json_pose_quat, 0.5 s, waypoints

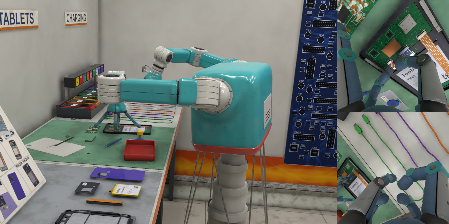R 469 -150 915, 33 12 -94, -88 -33 -35, 6, tips 0 0 123, 19 0 91, 0 19 91, -19 0 91. L 488 95 819, -2 0 -100, 38 -92 -1, 17, tips 0 14 111, 93 0 112, 0 -16 112, -94 0 110. Base. Camera -283 1464 1303, 35 -90 -25, -93 -38 4
{"right": {"position": [0.469, -0.150, 0.915], "rotation": [0.144, -0.809, 0.559, -0.105], "gripper": 0.006, "thumb": [0.000, 0.000, 0.123], "index": [0.019, 0.000, 0.091], "middle": [0.000, 0.019, 0.091], "ring": [-0.019, 0.000, 0.091]}, "left": {"position": [0.488, 0.095, 0.819], "rotation": [0.001, -0.981, -0.194, 0.012], "gripper": 0.017, "thumb": [0.000, 0.014, 0.111], "index": [0.093, 0.000, 0.112], "middle": [0.000, -0.016, 0.112], "ring": [-0.094, 0.000, 0.110]}, "base": [0.000, 0.000, 0.000]}

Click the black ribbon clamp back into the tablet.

{"right": {"position": [0.468, -0.150, 0.915], "index": [0.019, 0.000, 0.092], "middle": [0.000, 0.020, 0.091], "ring": [-0.019, 0.000, 0.092]}, "left": {"position": [0.490, 0.099, 0.824], "rotation": [0.000, -0.977, -0.215, 0.012], "thumb": [0.000, 0.014, 0.112], "index": [0.096, 0.000, 0.108], "middle": [0.000, -0.016, 0.111], "ring": [-0.097, 0.000, 0.108]}}
